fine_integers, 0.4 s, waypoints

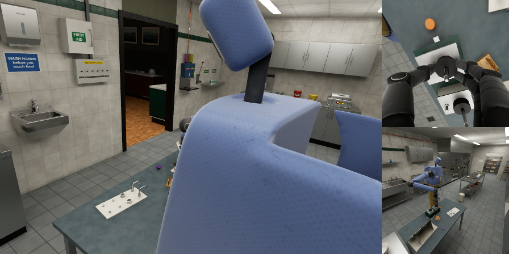R 588 -419 169, 0 0 -100, 97 -26 0, 43, tips 0 -33 176, 15 33 178, -15 32 177. Base. Camera -133 421 921, 60 -72 -34, -75 -66 8
58773,-41901,16877,-24870,-19152,28,4337,0,-3344,17585,1517,3311,17752,-1517,3174,17740,0,0,0

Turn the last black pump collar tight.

58784,-41901,16825,-26865,-16207,26,4180,0,-3353,17588,1517,3318,17755,-1517,3228,17793,-3,1,0
